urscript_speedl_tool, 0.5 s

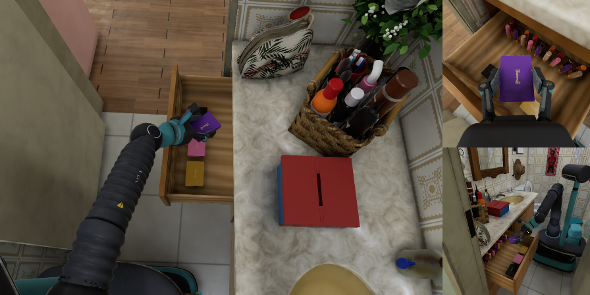R -18 865 407, 60 64 47, 63 -1 -78, 62. Camera 1062, 4 93 36, 100 -4 0

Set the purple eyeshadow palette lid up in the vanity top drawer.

speedl(in_tool([-0.096, 0.018, 0.204, 0.22, 0.01, -0.19]), a=5)
rq_move(120)
